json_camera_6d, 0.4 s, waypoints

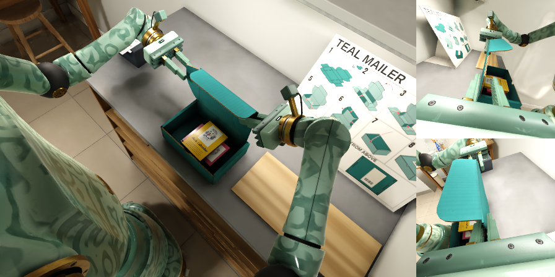R 97 -51 621, -62 -24 75, 70 -60 39, 8. L -60 -189 686, 70 70 -13, -69 62 -37, 25. Base. Camera 675, 4 -48 -88
{"right": {"position": [0.097, -0.051, 0.621], "rotation": [-0.354, -0.766, -0.537, 0.700, -0.598, 0.391], "gripper": 0.008}, "left": {"position": [-0.060, -0.189, 0.686], "rotation": [0.181, -0.351, -0.919, -0.688, 0.622, -0.373], "gripper": 0.025}, "base": [0.000, 0.000, 0.000]}

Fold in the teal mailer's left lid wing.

{"right": {"position": [0.097, -0.051, 0.621], "rotation": [-0.353, -0.767, -0.536, 0.702, -0.596, 0.390], "gripper": 0.008}, "left": {"position": [-0.050, -0.229, 0.703], "rotation": [0.194, -0.339, -0.921, -0.689, 0.621, -0.374], "gripper": 0.052}, "base": [0.000, 0.000, 0.000]}
